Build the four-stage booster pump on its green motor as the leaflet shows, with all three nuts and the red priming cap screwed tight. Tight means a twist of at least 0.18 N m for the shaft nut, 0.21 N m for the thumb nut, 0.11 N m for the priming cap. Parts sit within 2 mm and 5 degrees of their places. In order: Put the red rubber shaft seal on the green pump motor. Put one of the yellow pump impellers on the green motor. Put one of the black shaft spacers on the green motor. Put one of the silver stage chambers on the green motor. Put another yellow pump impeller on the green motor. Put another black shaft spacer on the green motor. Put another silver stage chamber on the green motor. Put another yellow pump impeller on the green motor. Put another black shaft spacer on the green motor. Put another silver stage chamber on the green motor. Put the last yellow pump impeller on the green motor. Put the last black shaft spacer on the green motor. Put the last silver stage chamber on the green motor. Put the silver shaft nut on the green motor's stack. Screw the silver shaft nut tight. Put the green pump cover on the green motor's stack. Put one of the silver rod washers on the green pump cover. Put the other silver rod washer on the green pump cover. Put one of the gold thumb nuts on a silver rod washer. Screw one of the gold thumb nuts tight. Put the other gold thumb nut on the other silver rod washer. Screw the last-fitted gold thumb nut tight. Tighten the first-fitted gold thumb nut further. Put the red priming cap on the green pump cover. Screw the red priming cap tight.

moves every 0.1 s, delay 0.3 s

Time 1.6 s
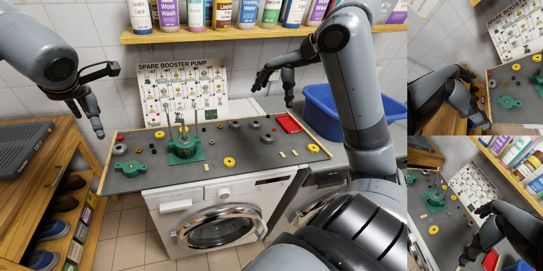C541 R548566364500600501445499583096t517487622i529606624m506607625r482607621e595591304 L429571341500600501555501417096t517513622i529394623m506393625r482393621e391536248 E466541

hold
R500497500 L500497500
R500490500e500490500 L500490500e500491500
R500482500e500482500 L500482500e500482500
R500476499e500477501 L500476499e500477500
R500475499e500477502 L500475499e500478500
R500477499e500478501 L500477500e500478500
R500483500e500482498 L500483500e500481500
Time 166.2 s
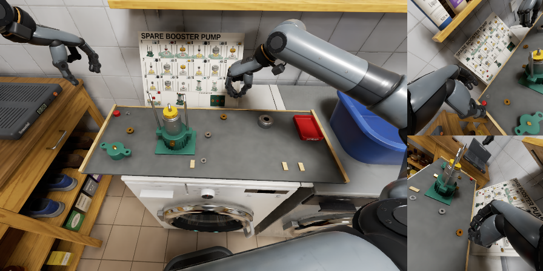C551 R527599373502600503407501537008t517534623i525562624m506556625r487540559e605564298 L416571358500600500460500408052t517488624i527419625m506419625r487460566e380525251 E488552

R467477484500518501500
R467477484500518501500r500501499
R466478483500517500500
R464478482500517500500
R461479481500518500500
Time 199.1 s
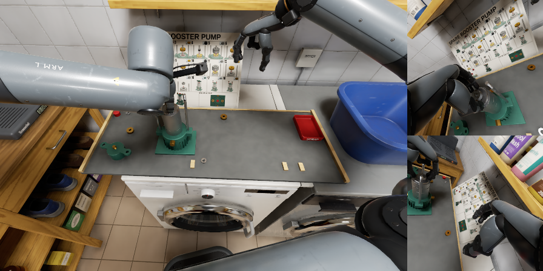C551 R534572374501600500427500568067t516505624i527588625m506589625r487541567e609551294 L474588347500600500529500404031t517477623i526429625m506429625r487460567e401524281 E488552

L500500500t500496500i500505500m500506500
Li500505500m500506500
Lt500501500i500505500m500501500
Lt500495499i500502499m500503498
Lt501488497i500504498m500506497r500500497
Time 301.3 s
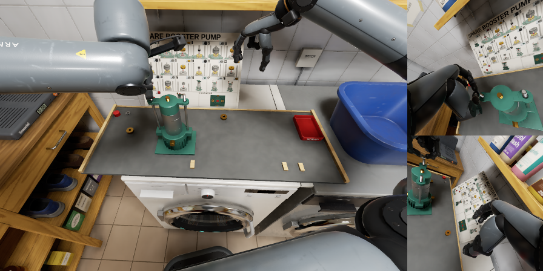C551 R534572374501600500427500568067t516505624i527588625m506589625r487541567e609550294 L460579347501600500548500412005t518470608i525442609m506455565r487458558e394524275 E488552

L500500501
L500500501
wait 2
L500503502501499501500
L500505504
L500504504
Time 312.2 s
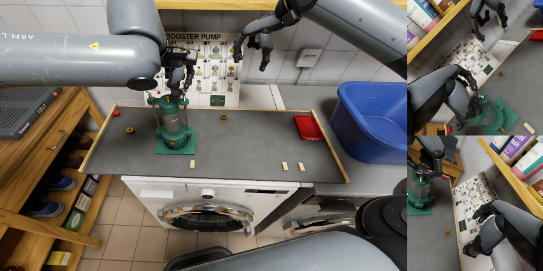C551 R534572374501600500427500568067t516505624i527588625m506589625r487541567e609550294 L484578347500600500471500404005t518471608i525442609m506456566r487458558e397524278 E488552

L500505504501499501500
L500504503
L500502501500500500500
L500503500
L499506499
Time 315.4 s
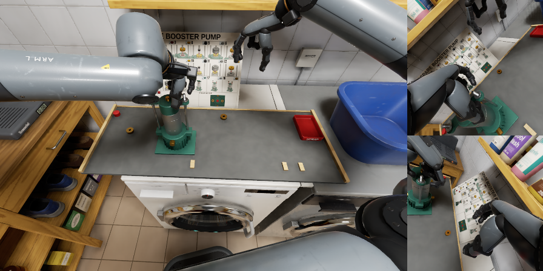C551 R534572374501600500427500568067t516505624i527588625m506589625r487541567e609550294 L484585349500600500471500404024t517482608i526426609m506456575r487460567e397528280 E488552

L454496509499496500500
L452504509500495500500
L453510510500495500500e484504480
L455516509500494500500
L457520508500494501500
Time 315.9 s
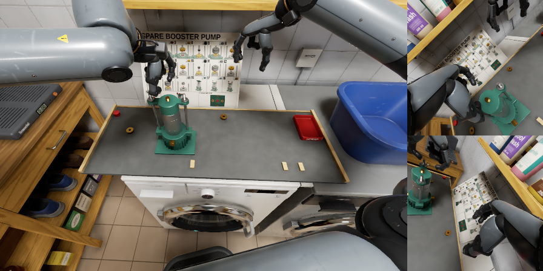C551 R534572374500600500427500568067t516505624i527588625m506589625r487541567e609550294 L468577352501600499476500403024t517482608i526426609m506456575r487459567e390526271 E488552

L460526508500494501500
L463531508500494500500
L467536507500494500500
L471539506501494501500
L477542504501494501500e496514499
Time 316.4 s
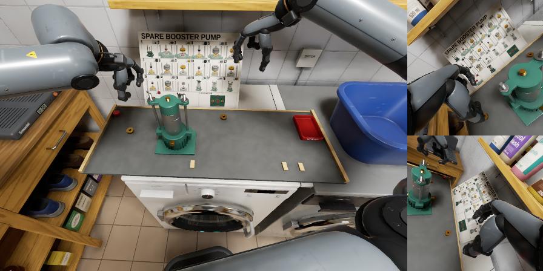C551 R534572374500600500427500568067t516505624i527588625m506589625r487541567e609550294 L444587357501600499487500401024t517482608i526426609m506456575r487459567e382530262 E488552

L482544503500494500500e498516503
L487544502500495500500e499518505
L491542501501496500500e500519506
L495536501501497500500
L498529500
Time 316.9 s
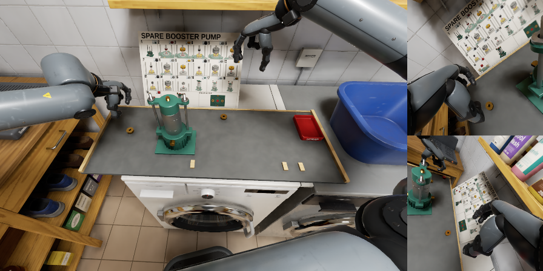C551 R534572374501600500427500568067t516505624i527588625m506589625r487541567e609550294 L429608360501600499498499400024t517481608i526426609m506456575r487459567e380539261 E488552

L500520500500499500500
hold
hold
hold
L500500499
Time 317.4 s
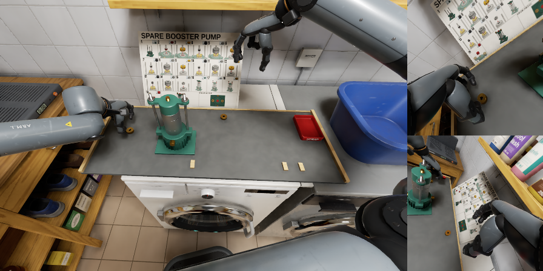C551 R534572374501600500427500568067t516505624i527588625m506589625r487541567e609550294 L427626361501600500503500400024t517481608i526426609m506456575r487459567e380547264 E488552

hold
Lt500500501i500499501m500500501
Lt500505507i500492509m500499512
Lt499515514i501480515m500485534
Lt500526513i502475512m500462545
Lt500525507i502481505m500442536
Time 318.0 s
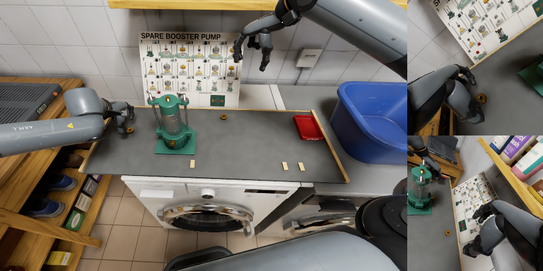C551 R534572374501600500427500568067t516505624i527588625m506589625r487541567e609550294 L427627360501600500503500400024t517481608i526426610m506456575r487459567e380548264 E488552

Lm500455516
Li501494499m500474502
Lt500503499m500488499
hold
hold
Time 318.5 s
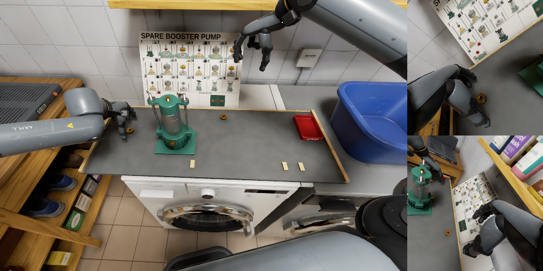C551 R534572374501600500427500568067t516505624i527588625m506589625r487541567e609550294 L427627360501600500503500400092t517510623i529397624m506405625r487459567e380548264 E488552

hold
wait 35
L499502500t500493502i500502501m500502500
L499504500t500486502i499507501m500508500
L500505500501500501500t500482501i499511501m500513500
L500504500t500487500i499511500m500513500
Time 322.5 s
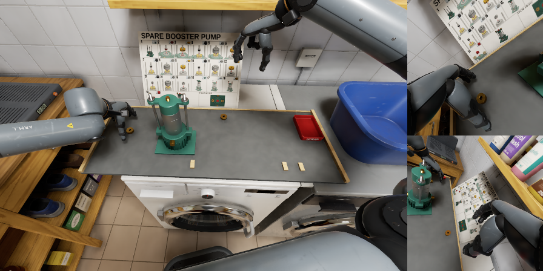C551 R534572374501600500427500568067t516505624i527588625m506589625r487541567e609550294 L427627360501600500503500400096t517513622i529394623m506393624r487459567e380548264 E488552

L500504500t500489500i499508499m500513500
L500505500t500488500i499508499m500512500
L500508500t500491500i499512500m500512500
L500511500t500493500i499512500m500512500
L500510500i499511500m500505500
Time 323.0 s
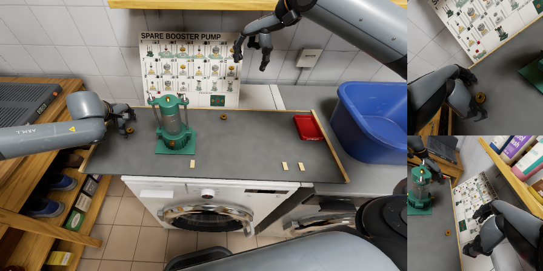C551 R534572374501600500427500568067t516505624i527588625m506589625r487541567e609550294 L426629361500600501503501400069t517494623i528408625m506408624r487459567e380549264 E488552

L500507500499500499500i500505500m500505500
Lt500498500i500504500
Li500501500m500502500
L500501499t500495500i500503500m500503500r500500497
Lt500494499i500504499m500504499
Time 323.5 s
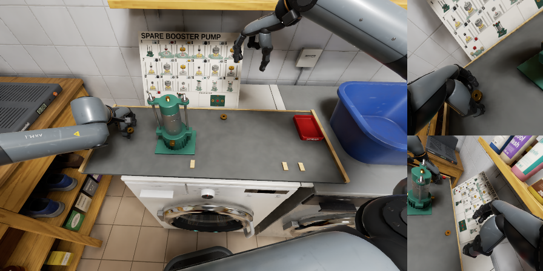C551 R534572374501600500427500568067t516505624i527588625m506589625r487541567e609550294 L426633361500600500503500400044t517484624i526423625m506422624r487459567e380552265 E488552

Lt500493499i500505499m500505499r500500497
L499499500t501489498i499508499m500507499r500500497
L500498500t501488498i499508499m500507499r500500497
L500498500t501489498i499507499m500506499r500500497
Lt500491498i499506499m500505499r500500497
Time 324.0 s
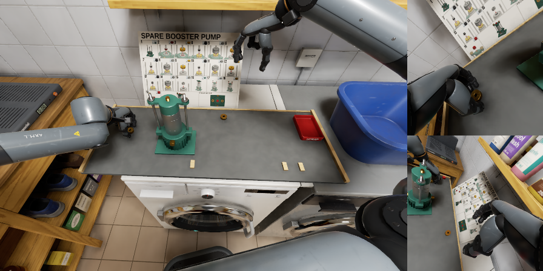C551 R534572374500600500427500568067t516505624i527588625m506589625r487541567e609550294 L426634361501600500503500400034t517478623i526427624m506428624r487459564e380552265 E488552

Li499507499m500505499
L500499500t501491498m500505499r500499497
Lt501495499i500505500m500503500
hold
Lt501493498i500506499m500504499r500499499
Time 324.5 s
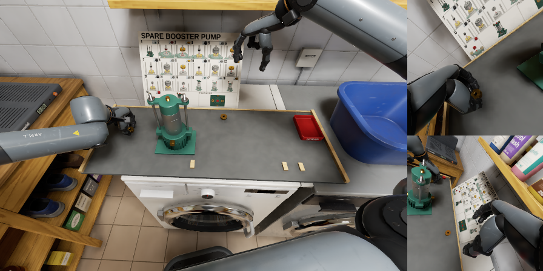C551 R534572374501600500427500568067t516505624i527588625m506589625r487541567e609550294 L426633361501600500503500400020t517470622i525433624m506434623r487459559e380551265 E488552

Lt501492499
L500499500
L500497500
L501490500500499500500
L503481499500498500500
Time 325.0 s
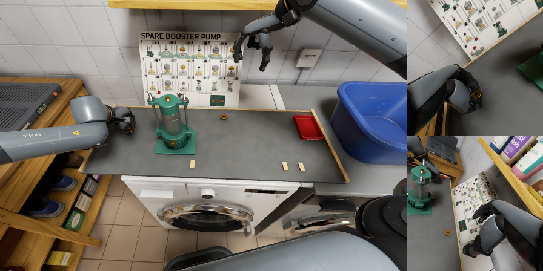C551 R534572374501600500427500568067t516505624i527588625m506589625r487541567e609550294 L426633361500600500503500400020t517471622i525433625m506435624r487458557e380551265 E488552

L507471497500496499500e501484499
L510465496500494499500
L515460495500491500500t501490497i499507499m500504499
L519457494499489500500t501488497m500505499
L521455493499488500500t501487496i499508498m500506499
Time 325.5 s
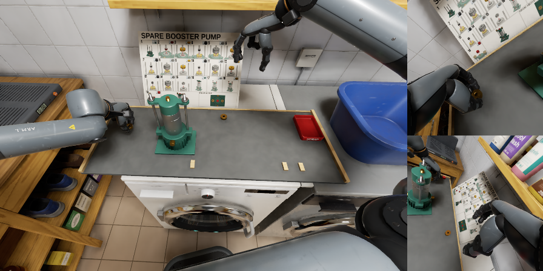C551 R534572374501600500427500568067t516505624i527588625m506589625r487541567e609550294 L428625360501600500506500400020t517471623i525433624m506435624r486458557e380547264 E488552

L522455492499487501500t501487496i499509497m500506498e509481509
L523455492500487501500t502485496i499510498m500507498e511478510
L524455492500486501500
L525456492499486501500
L526457492499487501500
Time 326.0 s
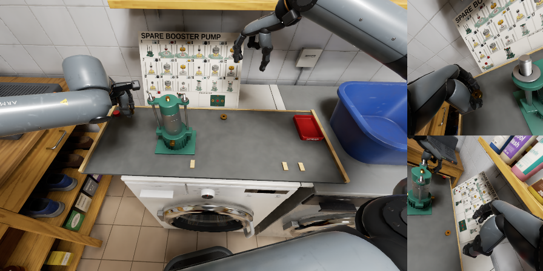C551 R534572374501600500427500568067t516505624i527588625m506589625r487541567e609550294 L438603356502600500527499404019t517470623i525434625m506436624r486458557e382538265 E488552

L527458491500488501500
L528461491500489501500e522479515
L528471491500490501500e523481515
L526482491500492501500
L516499494499495500500
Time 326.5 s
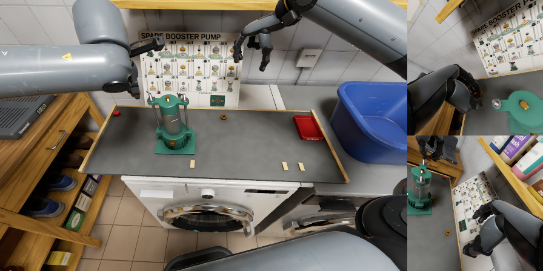C551 R534572374501600500427500568067t516505624i527588625m506589625r487541567e609550294 L451579352501600501549500413018t517470623i525434625m506436624r486458557e390528272 E488552

L506510498
L501510500500499500500t502488496i499508497m500505498
L500504500t501490497m500504498
L500500500500500500500i499507498
Lm500504499
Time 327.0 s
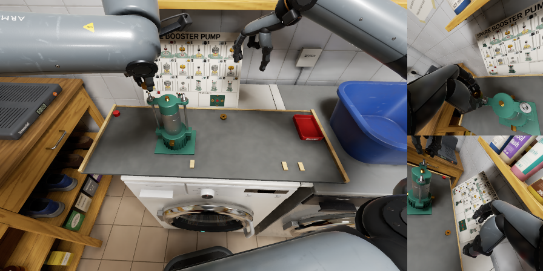C551 R534572374500600500427500568067t516505624i527588625m506589625r487541567e609550294 L461573348500600500560500420018t517470623i525434625m506436624r486458557e398523278 E488552

L500500500
L499503499
L498506498
L499507499
L500508499
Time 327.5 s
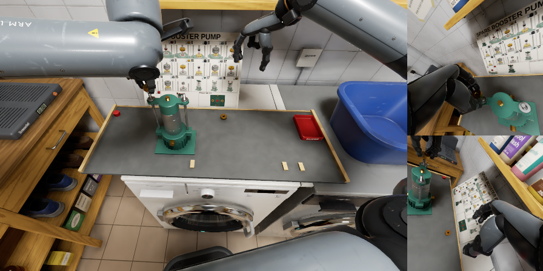C551 R534572374500600500427500568067t516505624i527588625m506589625r487541567e609550294 L462574348500600500560500420019t517471623i525434625m506436625r486458557e398523279 E488552

L500508499
L500508500
L500507500
L499505500
hold
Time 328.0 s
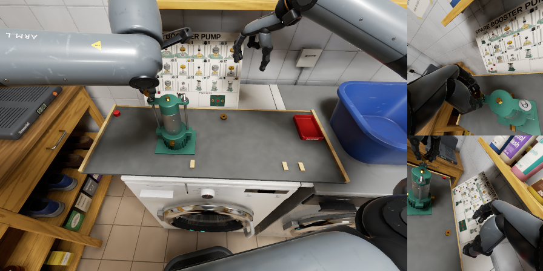C551 R534572374500600500427500568067t516505624i527588625m506589625r487541567e609550294 L461578348500600500560500420019t517471623i525434625m506436625r486458557e398525279 E488552

Lt502487497
Lt502485496i499508498m500505498
Lt502487497i500507498m500504499
L500501500500504500500t502483495i499509497m500505498
L499502500499522500500t502481494m500506497
L499502500499543499500i499510497e472506473
